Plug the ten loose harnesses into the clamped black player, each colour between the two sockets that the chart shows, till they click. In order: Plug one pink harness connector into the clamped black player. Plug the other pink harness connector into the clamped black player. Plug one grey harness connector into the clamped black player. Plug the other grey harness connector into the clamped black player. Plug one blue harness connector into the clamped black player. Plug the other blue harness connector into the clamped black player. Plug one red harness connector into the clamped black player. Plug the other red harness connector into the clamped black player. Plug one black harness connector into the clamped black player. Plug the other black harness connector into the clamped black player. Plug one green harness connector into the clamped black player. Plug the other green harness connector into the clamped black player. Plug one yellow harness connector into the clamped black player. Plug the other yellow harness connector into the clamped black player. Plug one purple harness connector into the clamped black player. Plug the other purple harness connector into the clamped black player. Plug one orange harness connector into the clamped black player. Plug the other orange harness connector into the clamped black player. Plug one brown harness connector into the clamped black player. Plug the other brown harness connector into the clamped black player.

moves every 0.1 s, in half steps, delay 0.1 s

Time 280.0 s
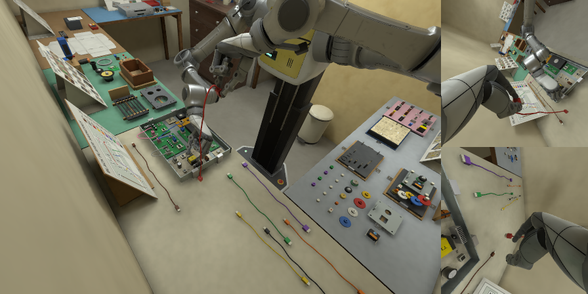C548 R484653374460572444581500442018t515526634i517575635m507547580r489544571e466622500 L505572364465591476557500418003t516464634i517438636m507451567r489453560e618537333

Lt508480493
Lt508480493
Lt508481493
Lt508481494
Lt508481494
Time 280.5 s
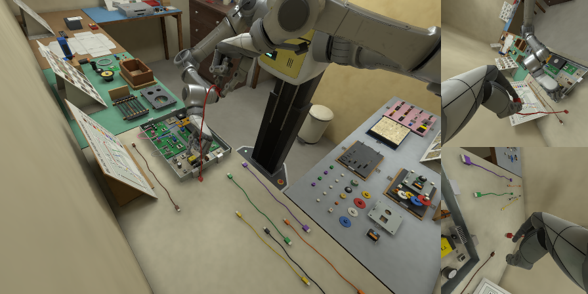C548 R484653374460572444581500442018t515526634i517575635m507547580r489544571e466622500 L505572364465591476557500418003t516464634i517438636m507451567r489453560e618537333

Lt508481494
Lt508481494
Lt508480494
Lt508480494
Lt508481493
Lt508481493
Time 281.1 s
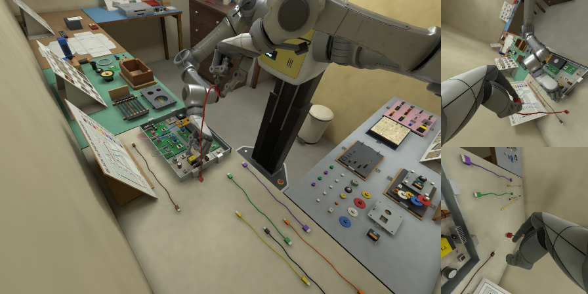C548 R484653374460572444581500442018t515526634i517575635m507547580r489544571e466622500 L505572364465591476557500418003t516464634i517438636m507451567r489453560e618537333

Lt508481493
Lt508481494
Lt508481494
Lt508481494
Lt508481494
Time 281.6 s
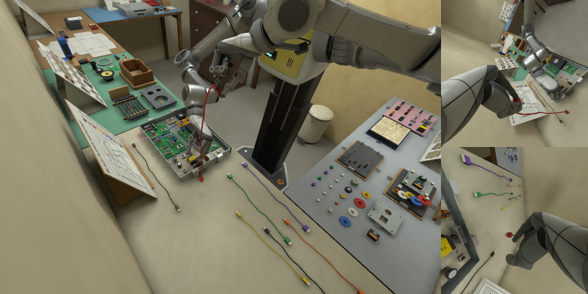C548 R484653374460572444581500442018t515526634i517575635m507547580r489544571e466622500 L505572364465591476557500418003t516464634i517438636m507451567r489453560e618537333

Lt508481494
Lt508481494
Lt507481494
Lt507481494
Lt507481494
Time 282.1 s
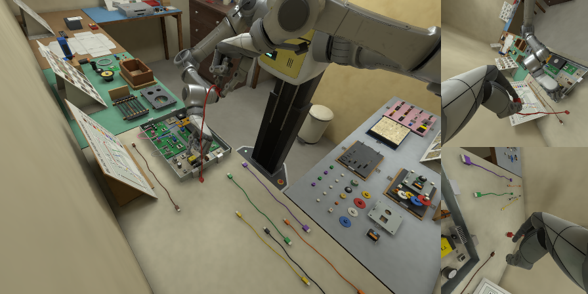C548 R484653374460572444581500442018t515526634i517575635m507547580r489544571e466622500 L505572364465591476557500418004t516464634i517438636m507451567r489453560e618537333

Lt507481494
Lt507481494
Lt507481494
Lt507481494
Lt507481494
Lt507481494
R507502498499502499500 Lt507481494
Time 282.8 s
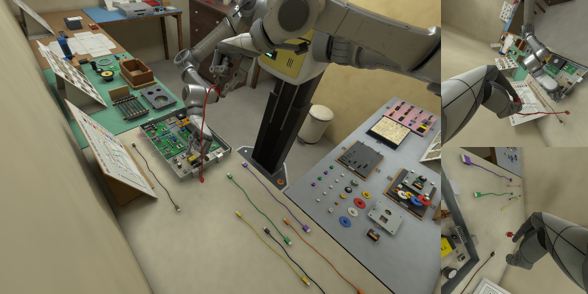C548 R484653374460572444581500442018t515526634i517575635m507547580r489544571e466622500 L505572364465591476557500418004t516464634i517438636m507451567r489453560e618537333

R521508486497506500500 Lt507481494
R537514474499510501500 Lt507481494
R551520465497514503500 Lt507481494
R553524459496514502500 Lt507481494
R548526457496514502500 Lt507481494
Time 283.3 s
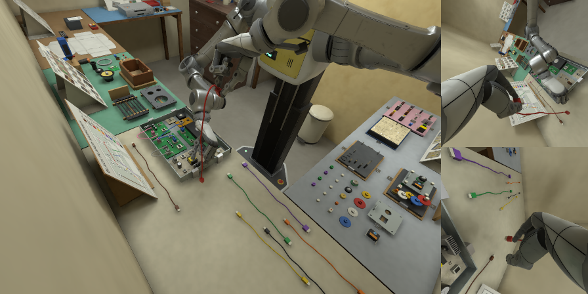C548 R491656369456571446577500437018t515526634i517575635m507547580r489544571e474630494 L505572364465591476557500418004t516464634i517438636m507451567r489453560e618537333

R532522459496510502500 Lt507481494
R513520465497506503500 Lt507481494
R499516472499504501500 Lt507481494
R488510478 Lt507481494
R485506484 Lt507481494
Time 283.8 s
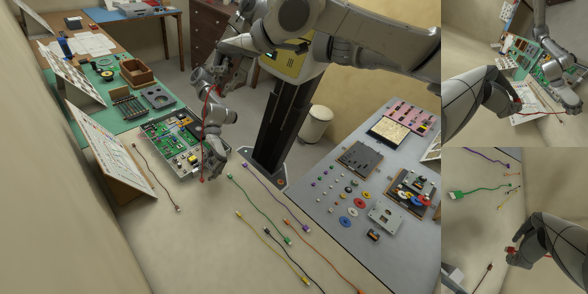C548 R497662358451570448572499431018t515526634i517575635m507547580r489544571e486636485 L505572364465591476557500418004t516464634i517438636m507451567r489453560e618537333

R487504488 Lt507481494i504521492
R493502493 Lt506481494
Lt506481494
Lt507480494i502521491
R500496503t500501500 Lt506480494
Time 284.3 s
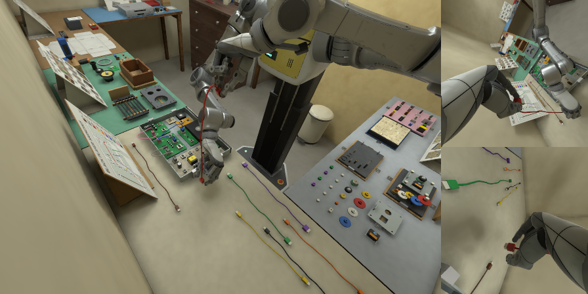C548 R494663355451570448572499430018t515526634i517575635m507547580r489544571e486635482 L505572364465591476557500418003t516465634i520439636m507451567r489453560e618537333

Rt501504500i500496500 Lt507480494
Lt507480493i499522490
Rt500504500i499496500 Lt507480493
Rt500503500i499496500 Lt508480493i501521491
Rt501503500i500496500 Lt508479493i503519492
